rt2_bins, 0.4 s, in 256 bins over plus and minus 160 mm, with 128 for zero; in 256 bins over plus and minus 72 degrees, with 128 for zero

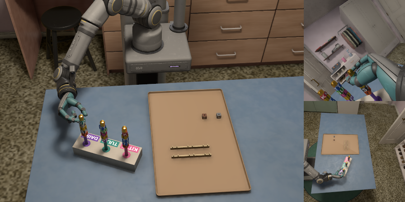R 601 -247 1012, 67 75 -4, 75 -67 0, 11, tips 12 23 104, 13 56 105, 5 37 63. Base. Camera 1371 -81 1852, -70 5 -71, 8 100 0

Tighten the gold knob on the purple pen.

0 129 128 129 128 128 128 243 128 134 128 128 127 128 128 128 128 128 128 128
